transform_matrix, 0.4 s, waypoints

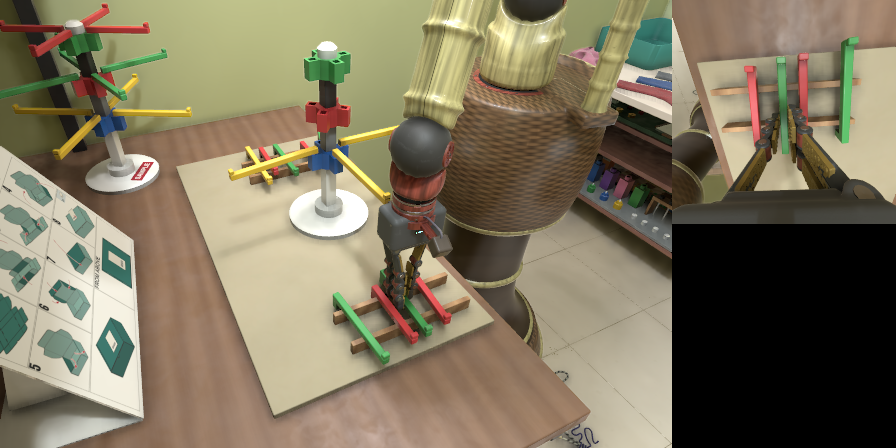R 438 397 55, 0 0 -100, 99 16 0, 12. Base. Camera 685 897 634, -20 -76 -62, -97 25 0
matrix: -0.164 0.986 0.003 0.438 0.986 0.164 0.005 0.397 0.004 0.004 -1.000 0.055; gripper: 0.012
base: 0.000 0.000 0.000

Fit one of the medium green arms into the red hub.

matrix: -0.407 0.913 0.005 0.455 0.913 0.407 0.003 0.351 0.001 0.006 -1.000 0.198; gripper: 0.001
